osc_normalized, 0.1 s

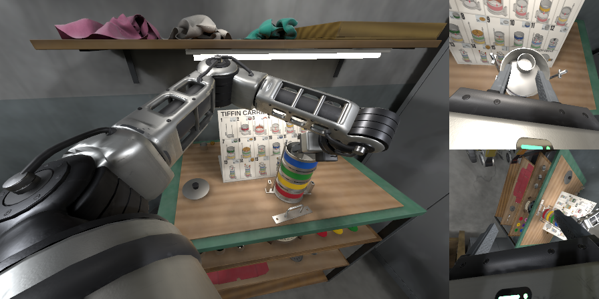R 223 -260 1267, 11 52 -85, -13 85 50, 110. L 529 184 1089, 50 53 -69, 73 -68 1, 48. Base. Head 49 35. Camera 98 66 1353, 54 61 -58, 75 -66 0

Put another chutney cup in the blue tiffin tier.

[0.000, 0.000, 0.000, 0.000, 0.000, 0.000, -1.00, -0.094, 0.034, 0.100, -0.088, 0.055, -0.003, 0.68, 0.000, 0.000, 0.000, 0.000, 0.000]
